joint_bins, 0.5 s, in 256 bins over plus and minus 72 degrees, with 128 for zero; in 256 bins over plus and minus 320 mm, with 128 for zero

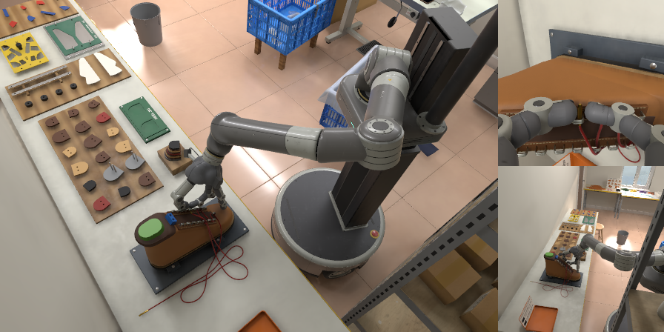R joints -64 78 -76 103 -38 -78 -53, 727 237 149, 49 36 -79, -74 -31 -60, 7, tips 0 -16 158, 30 124 157, 0 14 160, -30 125 157. Torso joints 866. Base. Camera 701 771 1128, -16 -55 -82, -98 21 5

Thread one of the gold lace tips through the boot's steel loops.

128 128 128 128 128 128 128 0 128 129 128 128 128 128 128 126 128 128 128 128 128 128 128 128
